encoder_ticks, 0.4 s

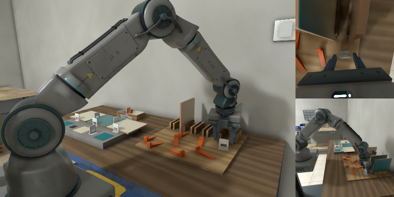R joints 28 46 2 85 13 38 -46, 641 -251 875, 25 5 -97, 17 -98 -1, 52. Torso joints 504. Base. Camera -132 -457 1202, 78 59 -21, 60 -80 -2
2363,2567,2067,3021,2195,2479,1523,52,504,0,0,2048

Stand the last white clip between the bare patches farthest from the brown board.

2364,2576,2069,3022,2196,2468,1521,52,504,0,0,2048
